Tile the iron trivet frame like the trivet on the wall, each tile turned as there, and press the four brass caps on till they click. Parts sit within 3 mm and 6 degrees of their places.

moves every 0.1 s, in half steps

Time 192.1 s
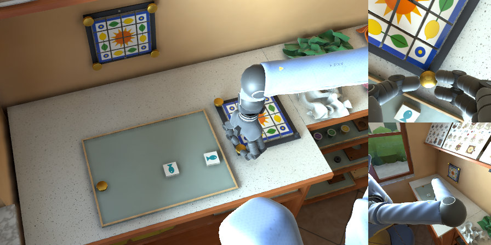C554 R554830465500600500568500427024t500472659i515519660m485520660e655707451

R456468485t500494500i500511500m500510500e465480508
R425472477t500497500e436474516
R403476470t500499500e415478523
R395484468e406488527
R395492468t500501500e403492525
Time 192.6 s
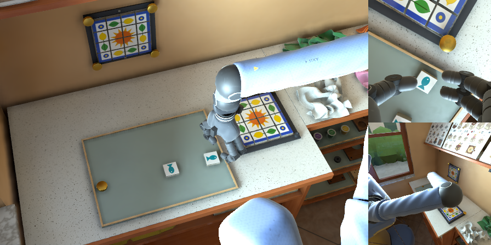C554 R533824459501600500568500427039t500468659i515529660m485529660e634700456

R395496468500498502500e402496521
R393494468e401498517
R394494466e401500514
R394494466e399500508
R394496466
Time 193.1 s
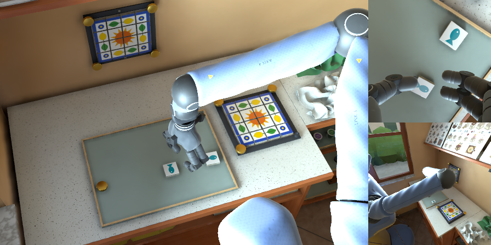C554 R504823450500600500568500427038t500469659i515530660m485530660e604698460

R395494468
R395494468500498500500
R395496468e398504492
R395500468e399506487
R395502468e403512486
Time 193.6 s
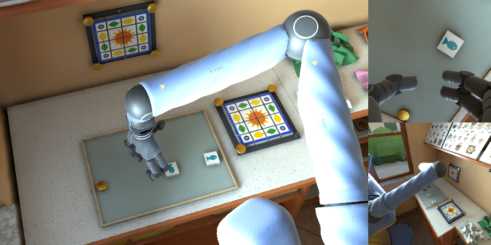C554 R474823442501600500569499428038t500469659i515530660m485530660e574699458

R395508468e404516484
R397510467e404520480
R408514471500498502500e416522482
R421518474e429522483
R443516482
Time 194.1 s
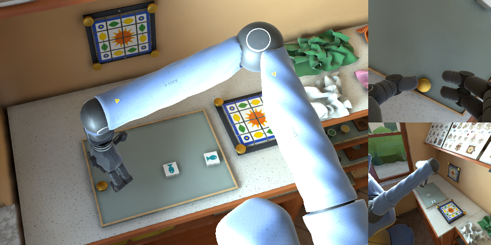C554 R447827434501600499570499428038t500469659i515530660m485530660e548703452

R463510488
R480506492
R491504496
hold
hold
